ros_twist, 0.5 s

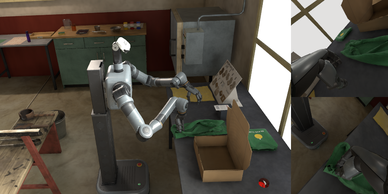R 468 -188 49, 5 -48 -88, -8 87 -48, 0, tips 16 36 124, 24 51 125, 6 52 125, -13 48 121. L 611 68 133, 8 -4 -100, -89 46 -9, 52, tips 17 -12 124, 27 -81 125, 6 -81 125, -16 -81 121. Base. Camera 245 -1768 1210, -1 88 -48, 100 -2 -4

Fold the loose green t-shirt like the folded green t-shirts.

right_twist: {linear: {x: -0.003, y: 0.010, z: -0.007}, angular: {x: -0.09, y: -0.01, z: 0.00}}
right_gripper: {position: 0.000}
right_thumb: {thumb_x: 0.000, thumb_y: 0.000, thumb_z: 0.000}
right_index: {index_x: 0.000, index_y: 0.000, index_z: 0.000}
right_middle: {middle_x: 0.000, middle_y: 0.000, middle_z: 0.000}
right_ring: {ring_x: 0.000, ring_y: 0.000, ring_z: 0.000}
left_twist: {linear: {x: 0.000, y: 0.000, z: 0.000}, angular: {x: 0.00, y: 0.00, z: 0.00}}
left_gripper: {position: 0.052}
left_thumb: {thumb_x: 0.000, thumb_y: 0.000, thumb_z: 0.000}
left_index: {index_x: 0.000, index_y: 0.000, index_z: 0.000}
left_middle: {middle_x: 0.000, middle_y: 0.000, middle_z: 0.000}
left_ring: {ring_x: 0.000, ring_y: 0.000, ring_z: 0.000}
cmd_vel: {linear: {x: 0.000, y: 0.000}, angular: {z: 0.000}}
